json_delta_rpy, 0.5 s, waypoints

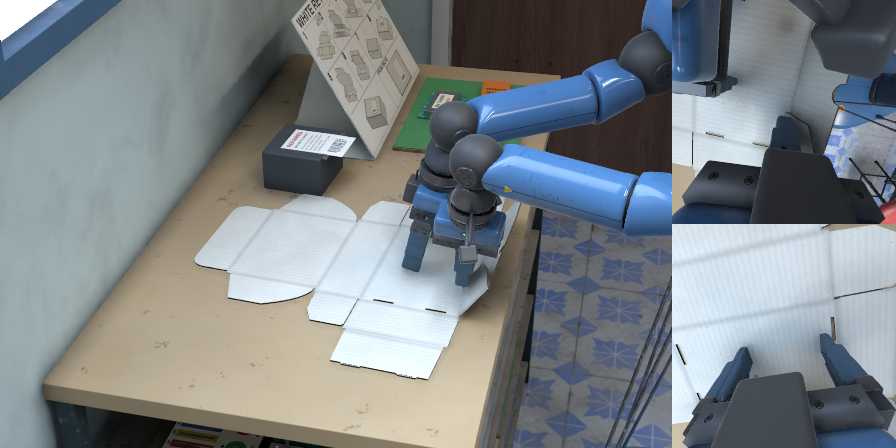R 493 -13 17, 21 -1 -98, -7 -100 0, 94. L 407 90 41, 8 -21 -97, -99 5 -9, 0. Base. Camera 213 1480 976, 23 -82 -52, -97 -26 -2

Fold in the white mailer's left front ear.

{"right": {"position": {"x": -1.3, "y": -1.5, "z": -11.1}, "rotation": {"roll": 0.0, "pitch": 0.2, "yaw": -0.2}}, "left": {"position": {"x": 35.8, "y": 4.1, "z": 0.6}, "rotation": {"roll": -0.1, "pitch": 0.2, "yaw": 0.1}, "grip": 0.01}, "base": {"forward": -0.1, "left": 0.0, "turn_left": 0.0}}
